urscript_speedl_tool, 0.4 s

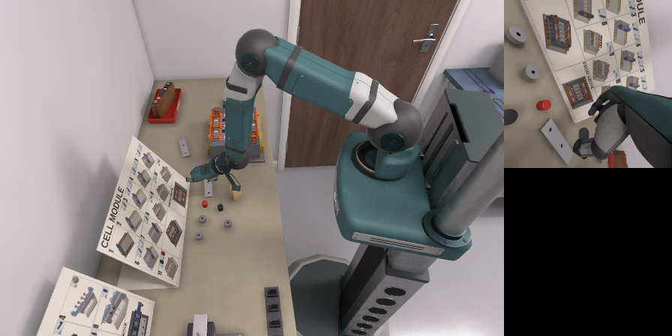R -189 859 724, -13 88 46, -99 -7 -16, 17, tips 17 25 106, 17 69 107, 7 44 74. Base. Camera 936, -1 74 67, 100 1 0

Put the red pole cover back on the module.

speedl(in_tool([0.120, 0.015, 0.058, -0.09, -0.17, -0.40]), a=5)
rq_move(210)
set_thumb([0.000, 0.000, 0.000])
set_index([0.000, 0.000, 0.000])
set_middle([0.000, 0.000, 0.000])
set_base([0.000, 0.000, 0.000])
